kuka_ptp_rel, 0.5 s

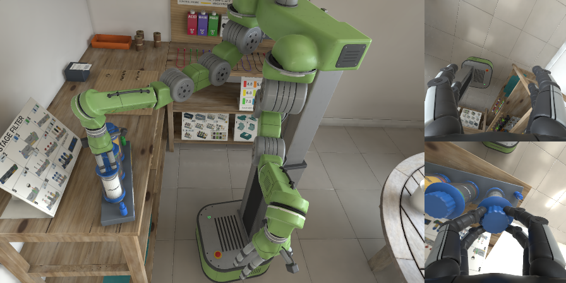R joints -28 53 21 30 47 -130 -31, 619 94 231, 0 0 -100, -29 96 0, 28, tips 19 -22 146, 18 21 145, -18 22 146, -18 -23 146. L joints 73 -43 95 66 106 164 -136, 180 511 221, 0 0 -100, 98 20 0, 126, tips 18 74 147, 18 -74 147, -18 -74 147, -18 74 147. Torso joints 836. Base. Camera 444 788 965, -21 -70 -68, -97 21 8

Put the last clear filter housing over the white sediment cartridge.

R: PTP_REL {A1 0.09, A2 0.63, A3 -1.07, A4 -0.19, A5 -0.62, A6 0.98, A7 -0.73}
R: GRIP(12.8)
R: SET_thumb({thumb_x -1.0, thumb_y -0.3, thumb_z -0.2})
R: SET_index({index_x 0.0, index_y 0.0, index_z 1.0})
L: PTP_REL {A1 -0.18, A2 0.17, A3 -0.05, A4 -0.14, A5 -0.08, A6 0.03, A7 0.13}
